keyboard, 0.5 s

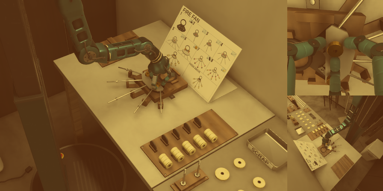R 83 1258 1317, -1 100 0, -99 -1 -14, 34, tips 0 -25 152, 21 12 152, -22 13 152. Base. Camera 1324, 1 71 70, 100 -1 0

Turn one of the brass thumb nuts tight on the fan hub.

> f1 w1 e3 l1 x12 thumb 0 5 0 index -4 -2 0 middle 8 -5 0
